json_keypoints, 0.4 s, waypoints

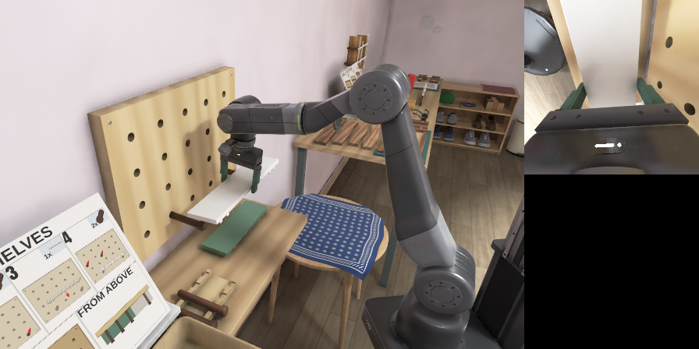R 490 -385 217, 8 -6 -99, 84 -53 10, 91. Base. Camera 544 546 743, -12 -87 -47, -99 12 2
{"arm": {"points": [479.6, -377.9, 336.5, 443.3, -355.3, 211.5, 536.2, -414.2, 222.7]}, "base": [0.0, 0.0, 0.000]}

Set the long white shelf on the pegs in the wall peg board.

{"arm": {"points": [531.2, -403.7, 319.8, 498.6, -382.9, 195.5, 583.2, -436.6, 205.1]}}
